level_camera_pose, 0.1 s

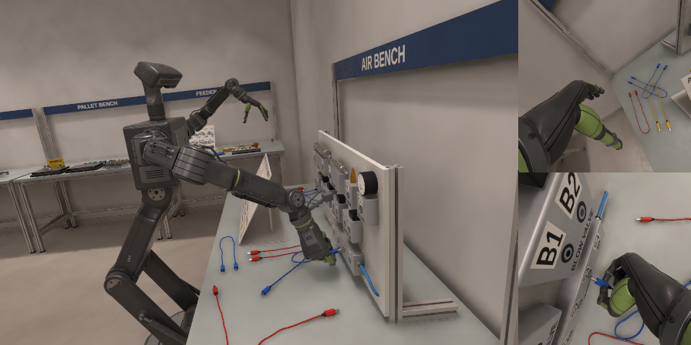R 170 500 846, 50 69 52, 2 59 -81, 1, tips 17 34 106, 19 56 109, 7 45 63, -10 43 56, -22 42 51. L -35 142 1676, -1 100 -1, -100 -1 -2, 96, tips 15 12 123, 21 -106 124, 4 -106 125, -13 -107 122, -28 -104 102. Base. Camera 554, -3 25 97, 99 11 0
R543625461550569552502559419001t500500500i500500500m500500500r500500500l500500500 L491536669499600499400499498096t500500500i500500500m500500500r500500500l500500500 B500500500

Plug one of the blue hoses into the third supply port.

R542624460550569552502559419000t501507496i501491495
